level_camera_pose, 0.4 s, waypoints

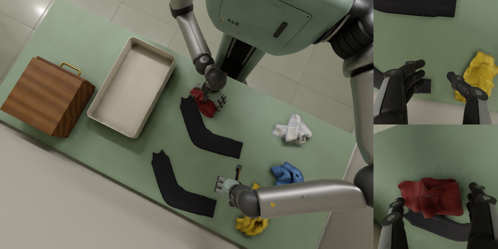R 106 956 267, 0 100 1, 80 1 -60, 126, tips 0 -76 145, 23 75 147, 0 74 147, -23 74 146. L 174 897 -137, 0 100 -1, 96 0 -28, 45, tips 0 33 145, 23 -30 147, 0 -30 147, -23 -30 147. Base. Camera 1783, 0 99 14, 100 0 0
R527739317500600501580501440126t500500500i500500500m500500500r500500500 L543724216500600499596500472045t500500500i500500500m500500500r500500500 B500500500

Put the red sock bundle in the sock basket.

R527746317500600501580501440126r500499500 Lt500499500
